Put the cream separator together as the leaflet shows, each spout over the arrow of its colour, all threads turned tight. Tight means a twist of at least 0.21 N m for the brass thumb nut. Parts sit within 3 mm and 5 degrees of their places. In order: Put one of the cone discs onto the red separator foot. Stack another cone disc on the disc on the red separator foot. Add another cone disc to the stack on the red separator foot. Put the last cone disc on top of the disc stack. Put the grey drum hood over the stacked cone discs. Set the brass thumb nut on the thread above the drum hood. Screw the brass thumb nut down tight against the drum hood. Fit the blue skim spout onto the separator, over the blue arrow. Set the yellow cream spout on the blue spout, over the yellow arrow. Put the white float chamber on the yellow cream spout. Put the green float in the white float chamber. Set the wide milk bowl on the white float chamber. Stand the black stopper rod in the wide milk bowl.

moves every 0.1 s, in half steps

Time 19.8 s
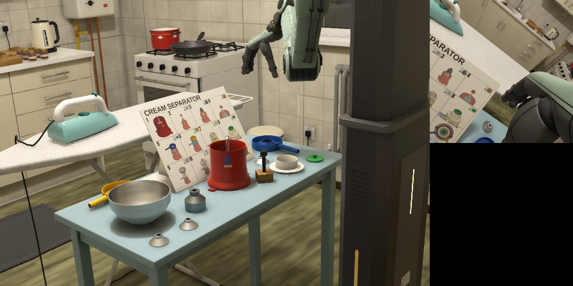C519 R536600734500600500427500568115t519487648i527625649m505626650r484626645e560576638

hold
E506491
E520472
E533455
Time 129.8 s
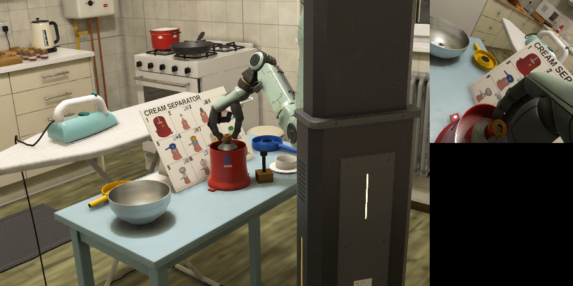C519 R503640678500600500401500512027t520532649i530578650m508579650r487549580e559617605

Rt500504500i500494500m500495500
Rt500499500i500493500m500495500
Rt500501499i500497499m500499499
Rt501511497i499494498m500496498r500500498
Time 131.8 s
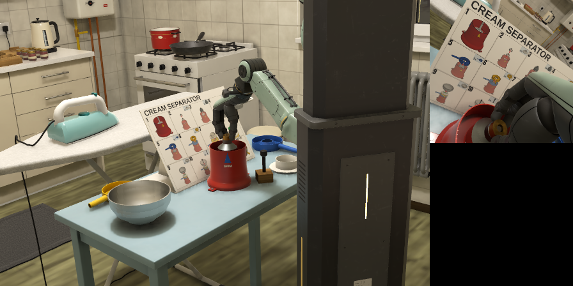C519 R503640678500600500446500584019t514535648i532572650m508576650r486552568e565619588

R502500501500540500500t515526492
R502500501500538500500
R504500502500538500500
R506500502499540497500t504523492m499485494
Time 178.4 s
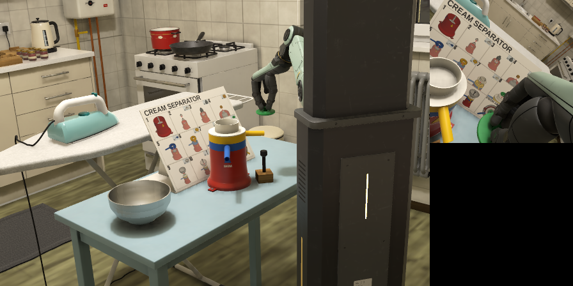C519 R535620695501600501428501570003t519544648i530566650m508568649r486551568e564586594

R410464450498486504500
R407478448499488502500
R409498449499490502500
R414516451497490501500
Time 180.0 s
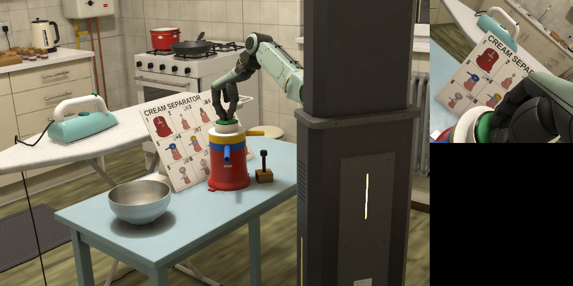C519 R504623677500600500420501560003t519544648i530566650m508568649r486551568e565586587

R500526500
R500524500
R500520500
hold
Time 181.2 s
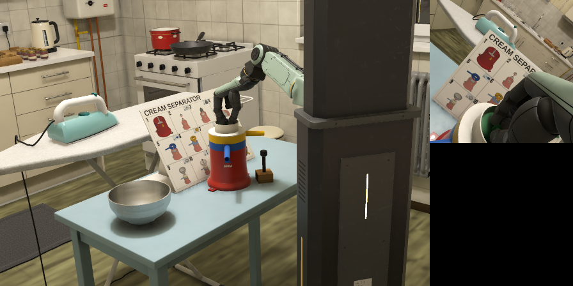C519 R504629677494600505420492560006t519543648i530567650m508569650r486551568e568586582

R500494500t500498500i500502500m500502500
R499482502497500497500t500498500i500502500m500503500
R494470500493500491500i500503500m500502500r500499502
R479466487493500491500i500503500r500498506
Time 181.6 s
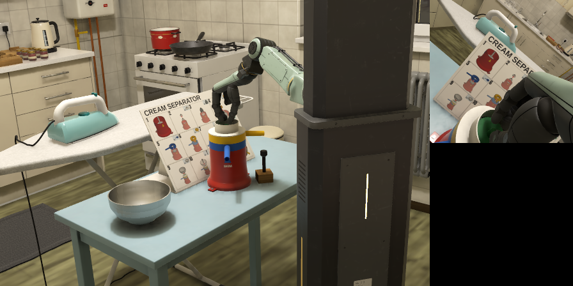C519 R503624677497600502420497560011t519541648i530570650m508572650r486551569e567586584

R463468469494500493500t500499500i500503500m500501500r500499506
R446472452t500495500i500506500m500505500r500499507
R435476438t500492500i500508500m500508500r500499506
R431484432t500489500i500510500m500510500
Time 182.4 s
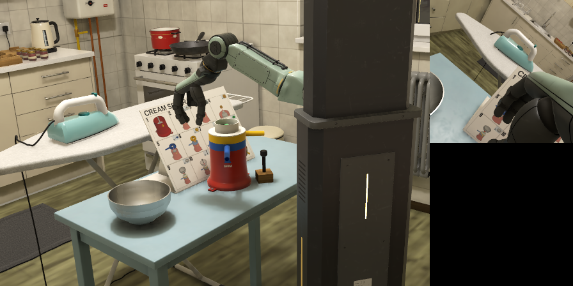C519 R474618649500600501420500560037t519528648i530584650m508584650r486549580e568586586

R430532434
R435544438
R438554440
R441564443
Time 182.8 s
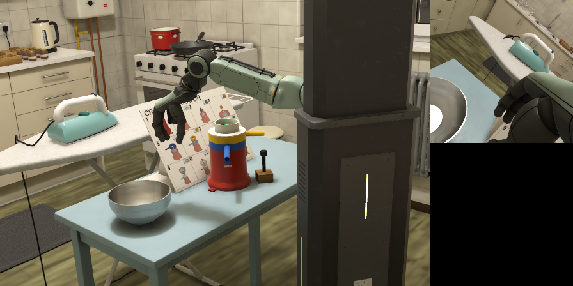C519 R459629635500600501420500560038t519528648i530584650m508584650r486549580e565586588

R444568447
R446568447
R443564448
R441558445
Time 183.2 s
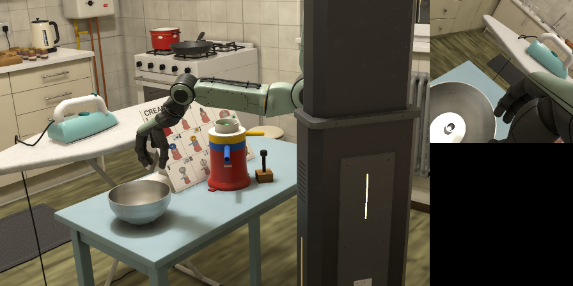C519 R448642625500600500420500560038t519528648i530584650m508584650r486549580e559586590

R441548445
R452534454
R464520468
R481510483
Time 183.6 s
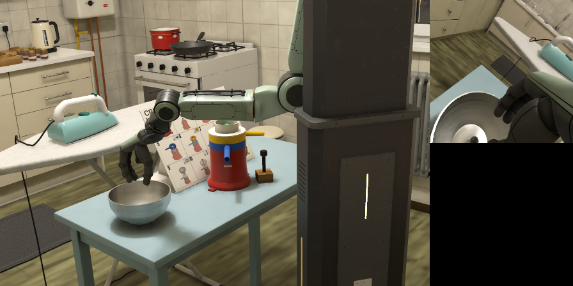C519 R437650614500600500420500560038t519528648i530584650m508584650r486549580e550585590

hold
R502500501
hold
R500502500
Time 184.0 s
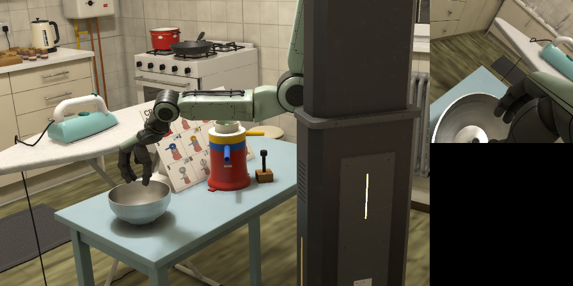C519 R437650614500600500420500560038t519528648i530584650m508584650r486549580e549585590

R500514500
R500530500
R502548501
R502564501
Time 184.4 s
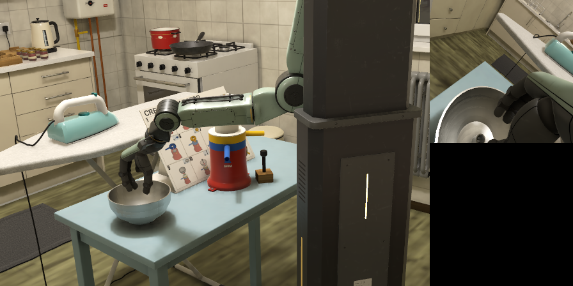C519 R437659614500600500420500560038t519528648i530584650m508584650r486549580e548585590

R500574500500500500500
R500574500t500501500i500499500m500499500
R500560500t500505500i500496500m500496500
R500542500
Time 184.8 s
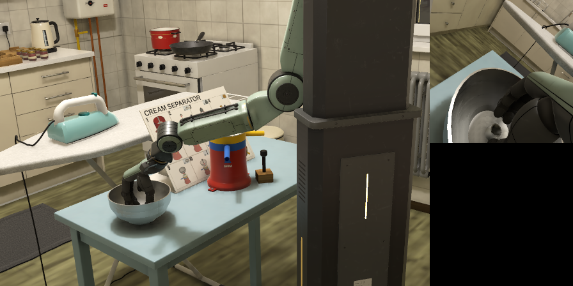C519 R437674614500600500420500560032t519530648i530582650m508582650r486549580e543584591

R500520500i500496500m500496500
R503506499t500501500i500499500m500499500
Rt501505499i500497499m500497499r500500498
Rt500501500i500499500m500499500r500499500
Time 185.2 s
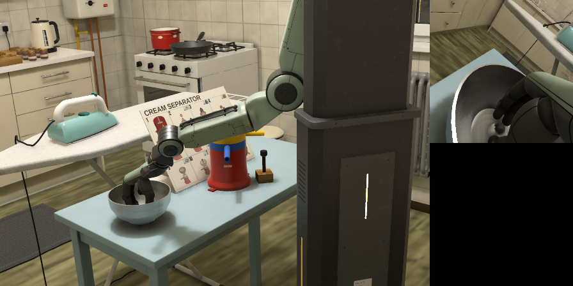C519 R437675614500600500420500560025t520534648i530578649m508579649r486549579e542584591

Rt500501500r500500499
Rt500498501i500501501r500500501
Rt500502500i500497500m500497500
Rt500504500i500495500m500496500
Rt500504500i500495500m500496500
Rt500503500i500495500m500496500
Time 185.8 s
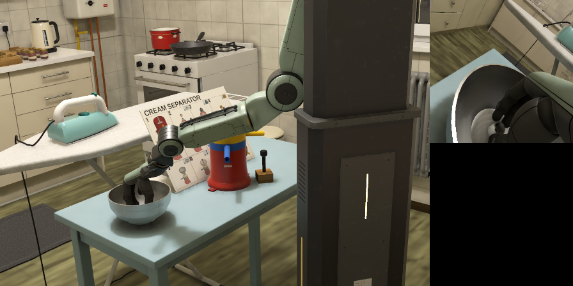C519 R437675614500600500420500560020t520536648i530575650m508576649r486548580e542584591

Rt500498500i500495500m500496500
Ri500499500m500496500
Rm500495500
Rm500498500
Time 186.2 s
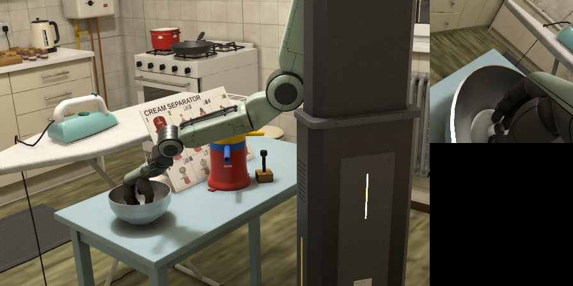C519 R437675614500600500420500560018t519534648i531572650m508571650r486548580e542584591

R500500500t500506499i500496499m500499499r500500499
Rt501510498i500494498m500498498r500500496
R500498500t500508499i500496499
R500482500t501508498i499496499r500500496
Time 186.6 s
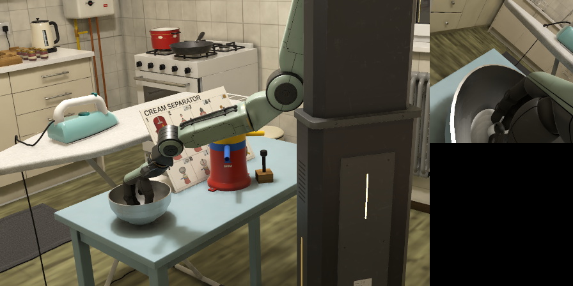C519 R437675614500600500420500560015t520536648i531570650m508571649r486548577e542584591

R503462503t501509498i499495499m499496499r500500497
R514442514t501510497i499494498m499495498r500500497
R526426526500502500500t501510497i499493498r500501497
R539420536t501512497r500501497
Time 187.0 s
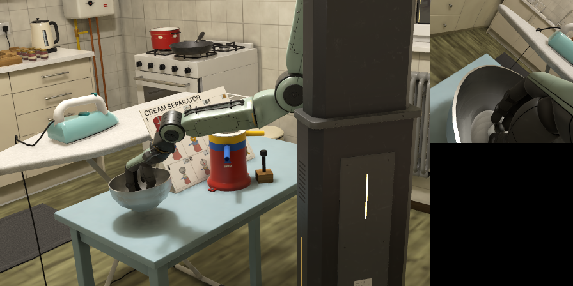C519 R440663617500600500421500561013t520538648i531570650m507570649r486549573e550585591

R545422543500502500500t501512496i498493497m500494497r500501497
R548424546r500501497
R549426549501502498500t500512497r500501497
R550428551501504498500r500501498
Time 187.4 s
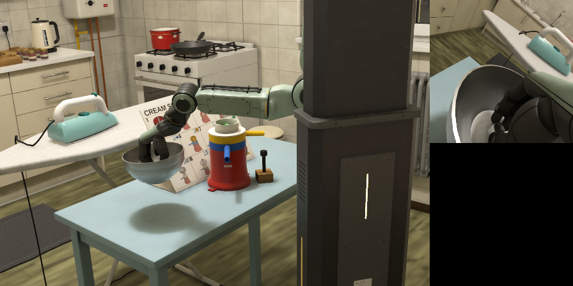C519 R450646627500600500421500562013t520538648i531570649m507570649r486550569e561586590

R552430552
R556432553501504498500
R555434555
R557438556500504500500
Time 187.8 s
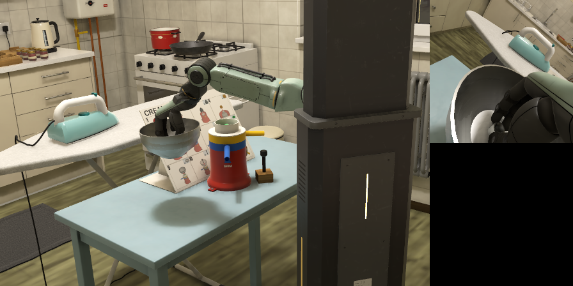C519 R463631638500600500423500564013t520538648i531570649m507570649r486551568e567586588

R556440558
R560444559501502498500
R561448562501504498500
R564454565
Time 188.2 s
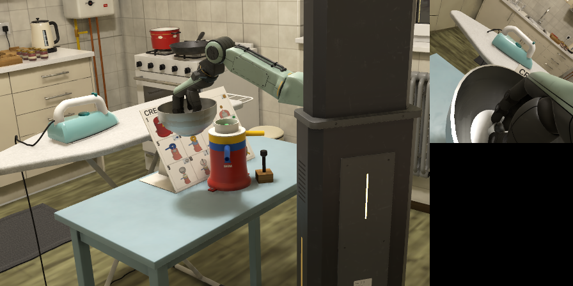C519 R476619651499600500424499565013t520538648i531570649m507570649r486551568e568586586

R567462567501502498500t499512496m500495498r500501499
R569476570
R569488570501502498500
R569504568
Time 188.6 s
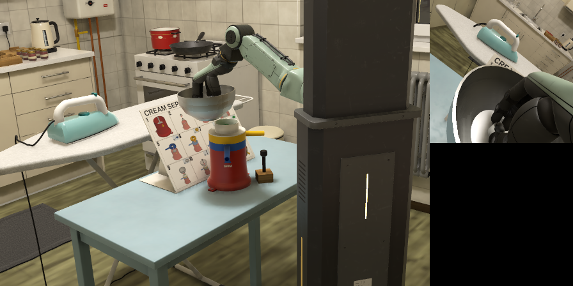C519 R491613666499600500425500566013t520538648i531570649m507570649r486552567e566586586

R565516562501502498500
R552520547
R536518532
R517510516
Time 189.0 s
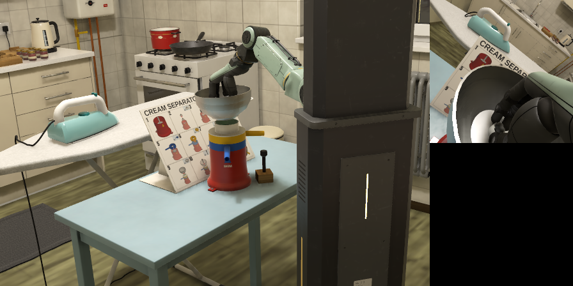C519 R503617677499600500425500566013t520538648i531570649m507570649r486552567e565586587

R504500506
R500498500
hold
hold
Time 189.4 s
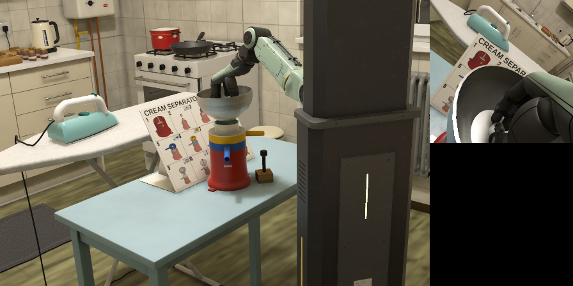C519 R503618678500600500425500567013t520538648i531570649m507570649r486552567e565586588

hold
R497508501
R496518500
R498518499
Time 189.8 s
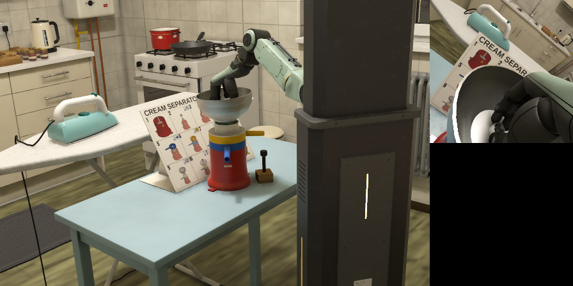C519 R503619678500600500425500567013t520538648i531570649m507570649r486552567e565586587

R500514500
R500508500
hold
Rt498512496i499493498
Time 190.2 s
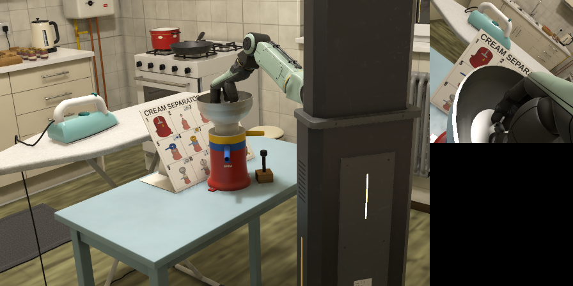C519 R503622678500600500425500567013t520538648i531570649m507570649r486552567e566586587

hold
R500500500t499509498i499495499m500496499
Rt501503499i499499499m500499499
R500498500t501500500i500501500m500501500
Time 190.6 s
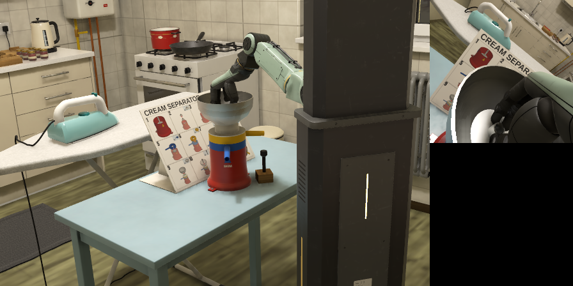C519 R503622678500600500425500567013t518537648i531569649m507570649r486552567e566586587

R500496500t501500500i500501500
Rt501500500i500501500m500501500
R500496500t501499500i500501500m500501500
R500494500t501497500i500503500m500503500
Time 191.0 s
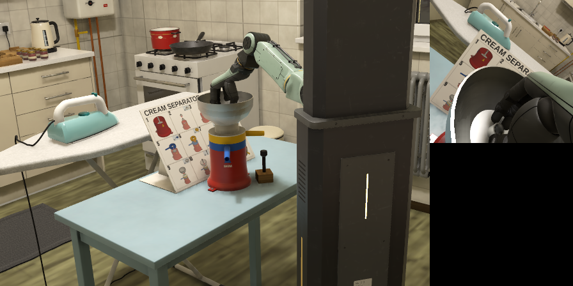C519 R503621678500600500425500567017t519536648i531571649m507572649r486552567e566586587

R500482500t501496500i500504500m500503500
R500466500t500499500i500503500r500499502
R500446500t500497500i500506500m500506500r500497507
R500434500t500494500i500509500m500509500r500497509
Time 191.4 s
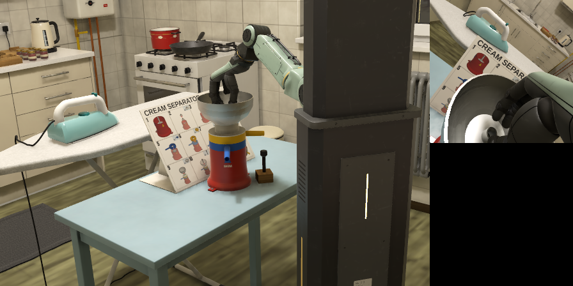C519 R503616678500600500425500567023t520533648i531575649m507575649r486551568e565586589

R502430501t500491500i500510500m501511500r500498508
R507428503498502499500t500494500r500500506
R532432516495508502500t500498500
R559440529494512504500r500500502
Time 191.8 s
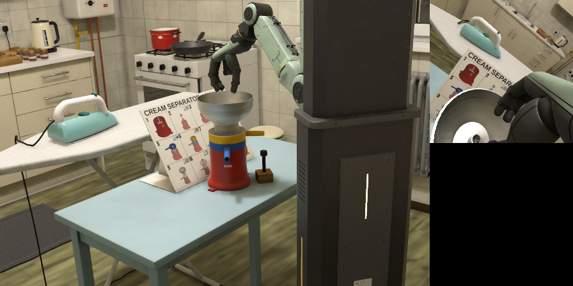C519 R506598679499600499427500569042t520525648i531586649m508587649r486549579e562586596

R582458538493518506500
R595480544492522508500
R596510544492526510500
R592536540492528510500
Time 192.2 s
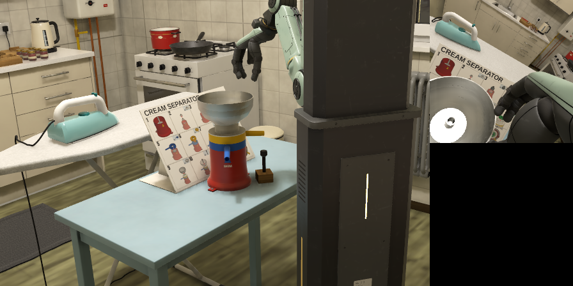C519 R525593688492600495439499580042t520526648i531586649m508587649r486548579e563585600

R581562529491524511500
R570582520491522511500
R554596510493518512500
R541602500494512510500
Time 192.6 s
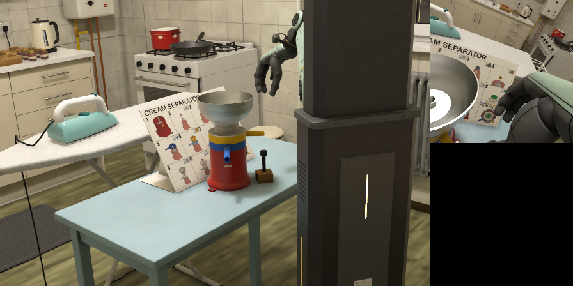C519 R539607693482598490452500588042t520526648i531586649m508587649r486548579e565586594

R529604488495508511500
R518606482495504511500
R507604473496502509500
R500596468498502506500
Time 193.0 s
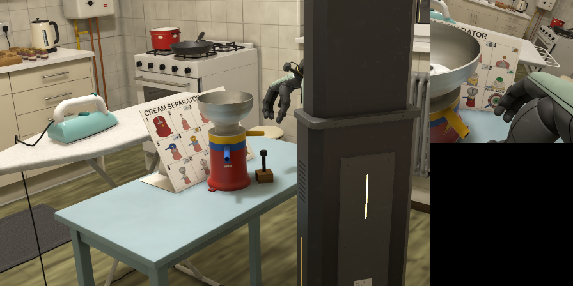C519 R544632689472595486456500590042t520526648i531586649m508587649r486548579e565586587

R496578468498504504500
R495554474498504504500
R497528486
hold
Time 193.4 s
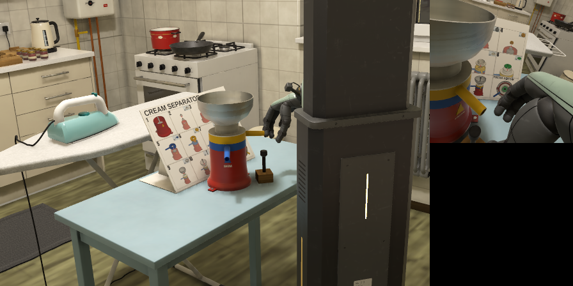C519 R543645684469594485458500591042t520526648i531586649m508587649r486548579e564586582

hold
hold
R486508492
R473518487
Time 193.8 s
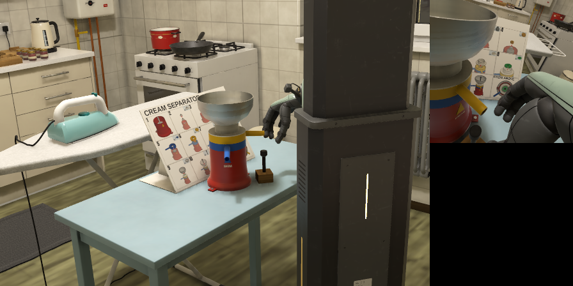C519 R542646683469594486458500591042t520526648i531586649m508587649r486548579e564586581

R466528484
R465534485t500501500m500499500
R473540487t500504500i500497500m500496500
R484538491
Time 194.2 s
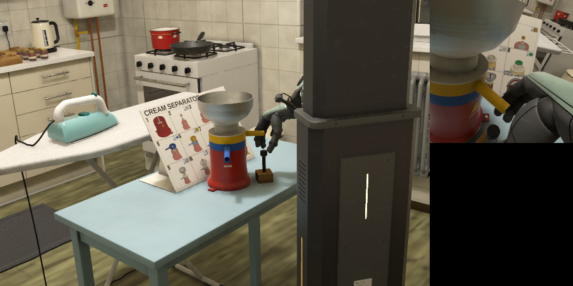C519 R535653680469594485458500591039t520527648i531585649m508586649r486548579e564586578

R493524497t500504500i500497500m500496500
Rt500501500i500501500m499500500
Rt500504500i499499500m500498500r500500498
Rt499501500i500498500r500500501
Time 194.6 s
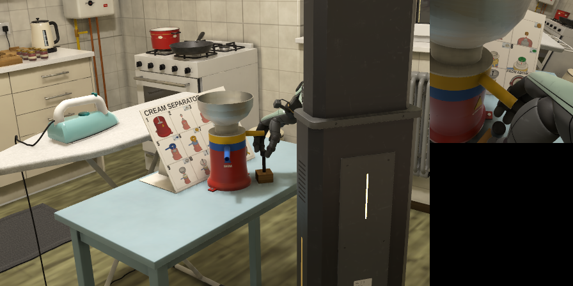C519 R534656679469594486458500591032t520531648i530583649m508582649r486548579e564586578

Rt500501500i500499500m500499500r500500501
Rt500499500
Rt500503500i500498500m500496500
Ri500496500
Rt500504500m500496500
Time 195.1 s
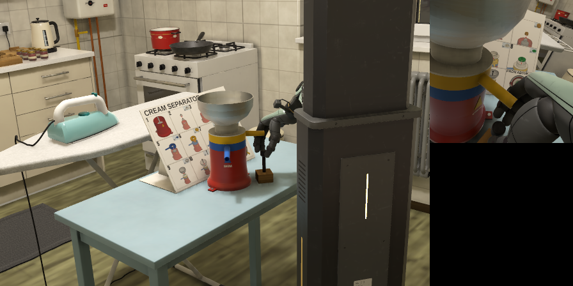C519 R534656679469594486458500591027t520533648i531580650m508578649r486548580e564586578

Rt500503500i500496500m500496500
Rt500503500i500497500m500496500
Rt500503500i500496500m500496500
Rt500503500i500496500m500496500
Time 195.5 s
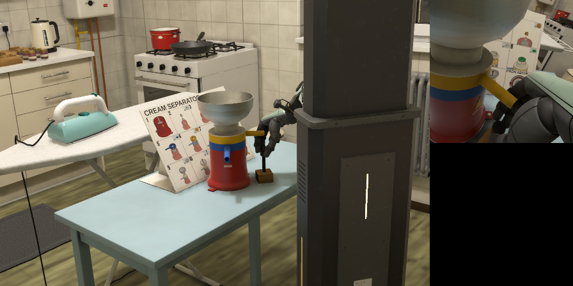C519 R534656679469594486458500591019t520536648i531576650m508574650r486548580e564586578

Rt499498500i500496500m500501500
Ri500496500
Ri500496500
Ri500496500
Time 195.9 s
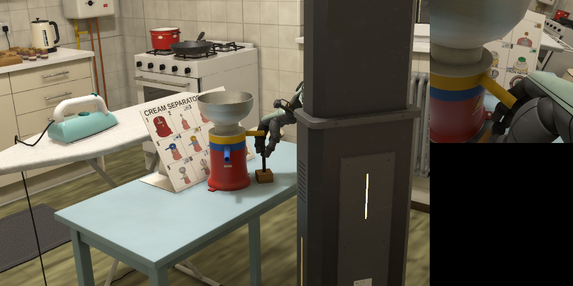C519 R534656679469594486458500591020t519534649i531571650m508575650r486548580e564586578

Rt501504500i499500500m500499500r500500499
Rt501506499m500498499r500500497
Rr500500496
Ri500497499m500498500r500500496
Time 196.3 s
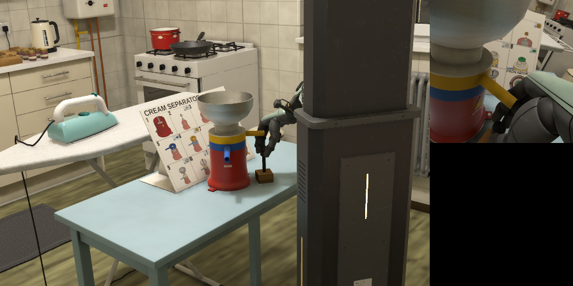C519 R534656679469594486458500591018t520537648i530573650m508574649r486548577e564586578

Rm500498500r500501497
Ri500496499r500501497
Rt500505499m500498499r500501497
R500496500
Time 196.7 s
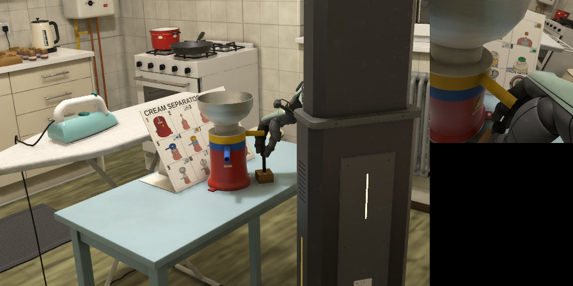C519 R534656679469594486458500591017t519536648i531571650m508573650r486550573e564586578

R500482500r500501498
R500468500
R500464500
R500470500
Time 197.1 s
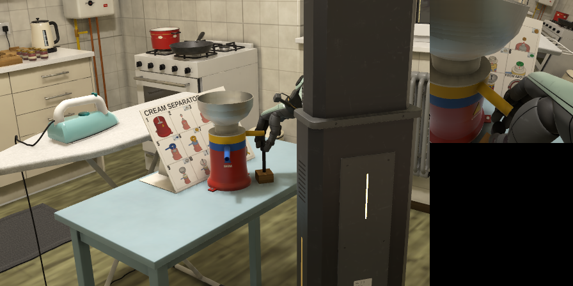C519 R534651679469594486458500591017t519537648i531571650m508573649r486550571e564586577

R503478503
R507486509
R517488522
R526486532
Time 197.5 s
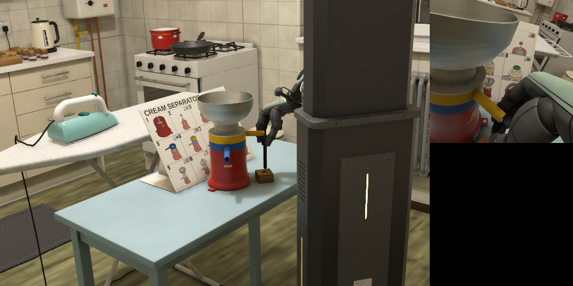C519 R536647682469594486458500591017t519537648i531571650m508573649r486550571e564586579

R533482542
R536474549
R543458559
R546442567500498500500
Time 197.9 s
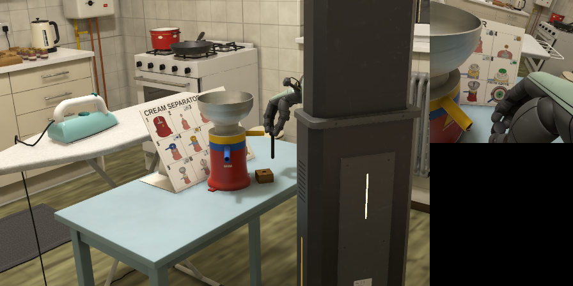C519 R545640693469594486458500591017t519537648i531571650m508573649r486550571e565586591

R539426562
R529412551498498499500
R513402536
R500396522501498498500t501505499
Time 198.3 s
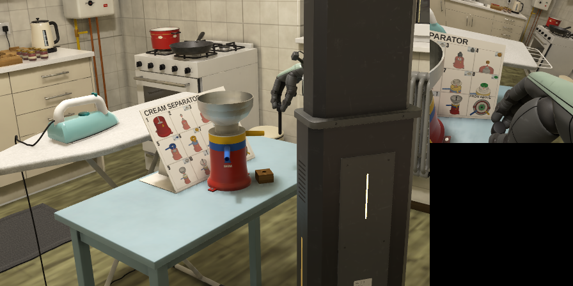C519 R551621704469594485457500590017t519537648i531571650m508573649r486550571e568585605

R484396506r500500499
R473396497500498500500t501506499i499496499m500497499
R464400487t501507499r500500498
R457406478499498502500r500501498
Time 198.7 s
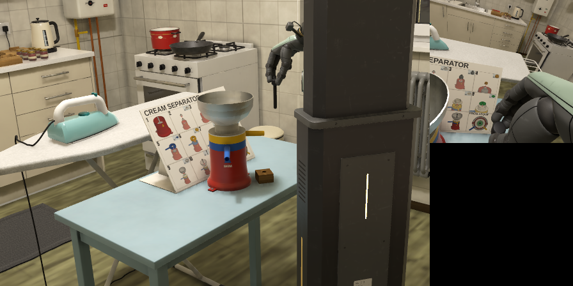C519 R547601704470594485456500590016t519537649i531571650m508573649r486550570e568584611

R446412469r500501498
R440418462497496501500
R433428457
R426438454
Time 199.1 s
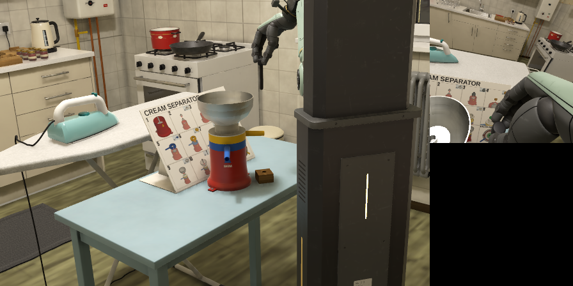C519 R533580696470594485455500589016t519537649i531571650m508573649r486551568e566583614

R419454449499498502500
R415470445
R412494446499498502500
R417516450
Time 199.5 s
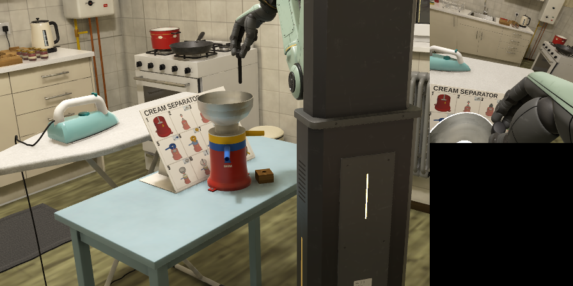C519 R514573684470594484454500589016t519537649i531571650m508573649r486551568e561584611

R435528464
R457530478
R480520490
Rt502506498
